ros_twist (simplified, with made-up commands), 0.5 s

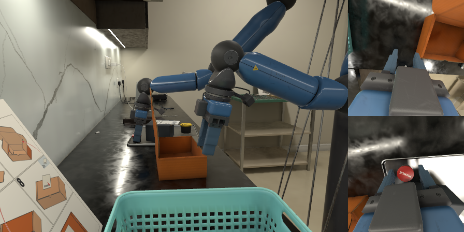R 644 -403 889, 21 -4 -98, -17 -99 0, 66. L 533 82 981, 17 -13 -98, -18 -98 10, 44. Base. Camera 776 614 1167, -28 -94 -18, -96 29 -1

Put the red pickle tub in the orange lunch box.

right_twist: {linear: {x: 0.001, y: 0.000, z: 0.000}, angular: {x: 0.00, y: 0.00, z: 0.00}}
right_gripper: {position: 0.026}
left_twist: {linear: {x: 0.000, y: 0.000, z: 0.000}, angular: {x: 0.00, y: 0.00, z: 0.00}}
left_gripper: {position: 0.044}
cmd_vel: {linear: {x: 0.000, y: 0.000}, angular: {z: 0.000}}
